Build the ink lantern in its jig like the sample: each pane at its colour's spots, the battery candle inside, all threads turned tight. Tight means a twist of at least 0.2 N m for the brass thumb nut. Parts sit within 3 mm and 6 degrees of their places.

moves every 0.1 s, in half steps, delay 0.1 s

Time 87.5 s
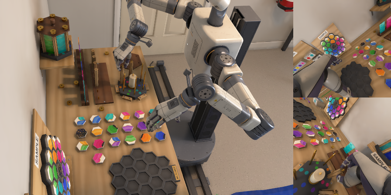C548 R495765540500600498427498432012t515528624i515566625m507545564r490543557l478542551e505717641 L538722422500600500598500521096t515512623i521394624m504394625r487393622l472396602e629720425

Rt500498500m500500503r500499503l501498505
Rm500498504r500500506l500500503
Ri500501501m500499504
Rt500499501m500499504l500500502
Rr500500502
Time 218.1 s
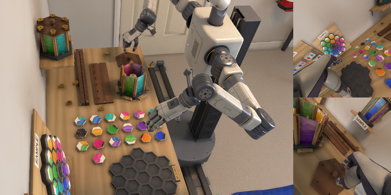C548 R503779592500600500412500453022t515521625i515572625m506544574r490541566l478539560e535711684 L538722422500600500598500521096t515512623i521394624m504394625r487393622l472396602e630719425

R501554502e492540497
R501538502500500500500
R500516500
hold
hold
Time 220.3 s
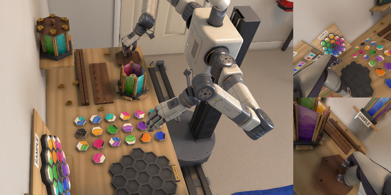C548 R502786592500600500412500453007t515532624i515563625m507544568r490540561l479540555e533714683 L538722422500600500598500521096t515512623i521394624m504394625r487393622l472396602e629720425

R441414452e465438454
R447408446m500500497r500501498l500501498e465438447
R464406439500502500500
R482402432
R508410426500502500500t501516495i503483494m500501499r500501499l500501499
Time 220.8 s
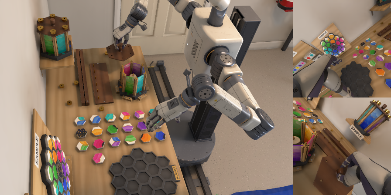C548 R489763580500600500411500454007t515532624i515563625m507544564r490541557l478541552e525701673 L538722422500600500598500521096t515512623i521394624m504394625r487393622l472396602e629720425

R529420420500502500500e474438428
R548438413500504500500e474438416
R556456406r500501499e474442405
R560476400e472452395
R555494399500502500500e476462387
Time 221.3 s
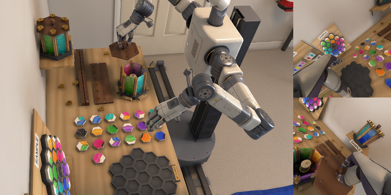C548 R497746559500600500410500456007t515532624i515563625m507545563r490542556l478542551e519686653 L538722422500600500598500521096t515512623i521394624m504394625r487393622l472396602e629720425

R549506404e479472390
R542514415e483484401
R531518436e488494423
R520522458e492500445
R509524479
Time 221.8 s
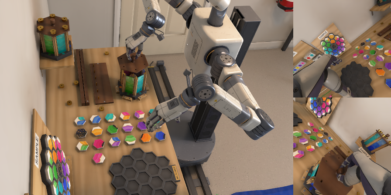C548 R508746539500600501410500457007t515532624i515563625m507545563r490543556l478542551e514680628 L538723422500600500598500521096t515512623i521394624m504394625r487393622l472396602e629720425

R504522494
R500514500
hold
hold
hold
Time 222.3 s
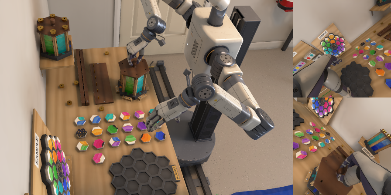C548 R510751535500600500410500457007t515532624i515563625m507545563r490543556l478542551e513681624 L538722422500600500598500521096t515512623i521394624m504394625r487393622l472396602e629720425

hold
R501500502500502500500
hold
R500500500
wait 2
R501502502499502503500
R503506501499506503500
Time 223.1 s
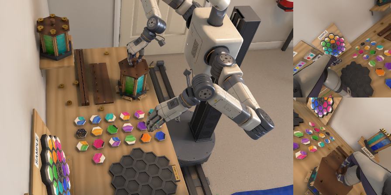C548 R510751535500600500410500457007t515532624i515563625m507545563r490543556l478542551e513681624 L538723422500600500598500521096t515512623i521394624m504394625r487393622l472396602e629720425

R503508501499506503500
R500508500
R500508500
R500508500
hold
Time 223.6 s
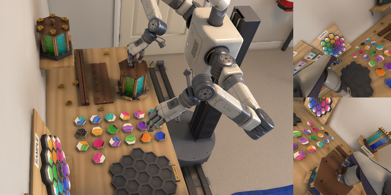C548 R510753535498600499408498460007t515532624i515563625m507545563r490543556l478542551e512682623 L538723422500600500598500521096t515512623i521394624m504394625r487393622l472396602e629720425

hold
hold
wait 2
R501506502
R501512502
R500514500
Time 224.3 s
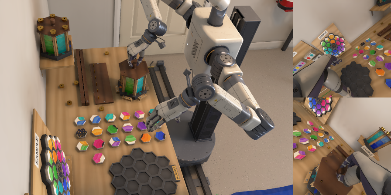C548 R510754535499600500408498460007t515532624i515563625m507545563r490543556l478542551e512682623 L538722422500600500598500521096t515512623i521394624m504394625r487393622l472396602e629720425

R499512498t502513496i502488496
Rt501504499i501496499
Rt500499500i500501500
Rt500497500i500503500
Rt500495500i500505500
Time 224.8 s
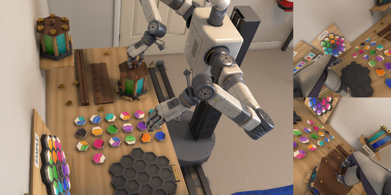C548 R510756535498600499408498460009t515531624i516565625m507545563r490543556l478542551e511683622 L538722422500600500598500521096t515512623i521394624m504394625r487393622l472396602e629720425

Rt500491500i500508500m500499505r500500503l501498503
Rt500493500i499505500m500500506r500499504l500499503
Rm500500506r500498507l500499504
Rm499500506r500499504l500499502
Rr500500504l501498504
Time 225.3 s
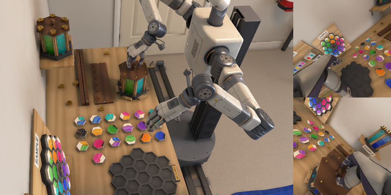C548 R510756535498600499408498460021t515522624i515572625m507545569r490541560l478541554e511683622 L538722422500600500598500521096t515512623i521394624m504394625r487393622l472396602e629720425

Rm500500502r500500502l501499504
Rm500500502r500500502l501499504
Rr500500502
Rr500500502
R500494500r500499501
R500480500m500500501r500499501
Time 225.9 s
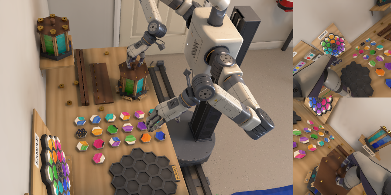C548 R510756535498600499408498460021t515522624i515572625m506544573r490541565l479539560e511683622 L538722422500600500598500521096t515512623i521394624m504394625r487393622l472396602e629720425

R500464500
R500456500
R500458500e514478509
R500470500e511482506
R500482500
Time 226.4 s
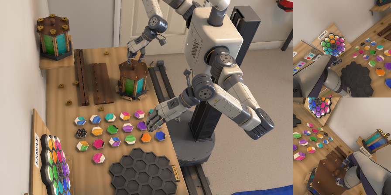C548 R510748535498600499408498460021t515522624i515572625m506544574r490540566l479539560e513680624 L538723422500600500598500521096t515512623i521394624m504394625r487393622l472396602e629720425

R500492500
hold
hold
hold
B500500504
B500500514
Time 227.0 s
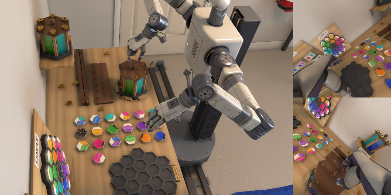C548 R510746535498600500408498460021t515522624i515572625m506544574r490540566l479539560e514679625 L538722422500600500598500521096t515512623i521394624m504394625r487393622l472396602e629720425

B500500529
B500500545
B500500558
B500500567
B500500573
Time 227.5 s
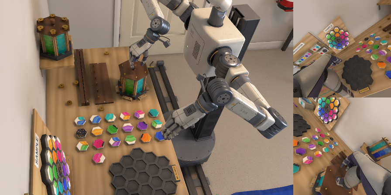C548 R514746523499600499414498450021t515522624i515572625m506544574r490540566l479539560e508679612 L555722414500600500594500533096t515512623i521394624m504394625r487393622l472396602e646720427

B500500575
B500500574
B500500569
B500500560
B500500547
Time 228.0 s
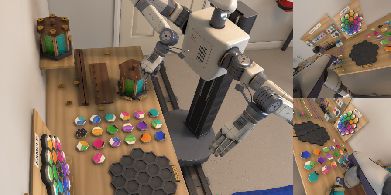C548 R529746498499600499430499429021t515522624i515572625m506544574r490540566l479539560e500679583 L597723403500600500583500556096t515512623i521394624m504394625r487393622l472396602e681720440

B500500532
B500500516
hold
hold
hold
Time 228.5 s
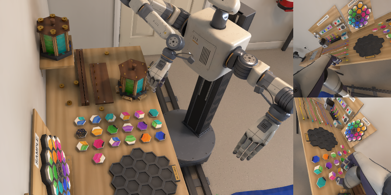C548 R537746489499600499437498422021t515522624i515572625m506544574r490540566l479539560e499679571 L614723402500600500576500564096t515512623i521394624m504394625r487393622l472396602e694720448

hold
hold
R482506505501500502500t500499500i500501500
R461514511
R432524518504502505500
